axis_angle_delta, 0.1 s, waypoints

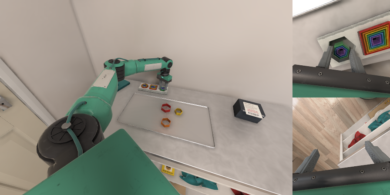R 430 -444 265, 0 0 -100, 0 100 0, 110. L 696 508 34, -1 0 -100, -5 100 0, 40. Base. Head 48 41. Camera 111 62 553, 51 56 -65, 74 -67 0

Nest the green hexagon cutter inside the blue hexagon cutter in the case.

right position: 0.1 0.0 0.0
left position: 0.0 0.0 -0.1; rotation: 0.01 -0.26 0.97 0.5
base: 0.0 0.0 -0.1
head: -0.8 0.0
